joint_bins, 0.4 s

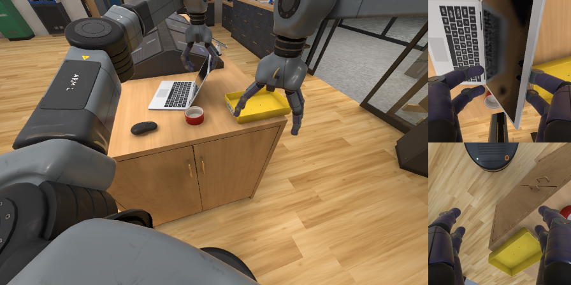R joints 133 15 -120 87 -47 80 146, 530 75 183, 0 0 -100, 0 100 0, 151, tips 22 -87 176, 22 87 176, -22 87 176, -22 -87 176. L joints 109 40 -108 35 -77 98 -71, 765 455 165, 0 0 -100, 45 -89 0, 61, tips 22 41 166, 22 -39 165, -22 -39 165, -22 41 166. Torso joints 594. Camera 120 37 484, 59 32 -74, 47 -88 0

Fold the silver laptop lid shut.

128 128 128 128 128 128 128 255 128 128 128 128 128 128 128 128 128 128 128 128 138 145 127 130 121 136 113 98 128 127 127 128 128 128 128 128 128 128 127 127 128
